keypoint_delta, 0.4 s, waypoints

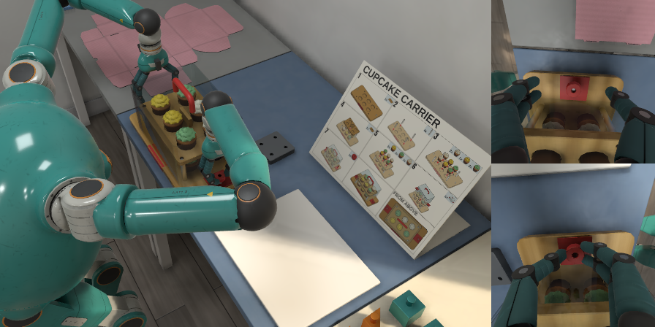R -74 989 895, -1 100 1, -86 0 -51, 20, tips 0 -18 145, 12 19 146, -12 19 147. L -274 968 1219, -1 100 0, 85 1 52, 99, tips 0 59 145, 12 -58 146, -12 -58 147. Base. Camera 1044, -1 73 69, 100 1 0

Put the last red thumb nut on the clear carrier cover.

R500502500487500493512500508t500506498i500495499m500494498 L493503499513499489500501494t500500500i500500500m500500500
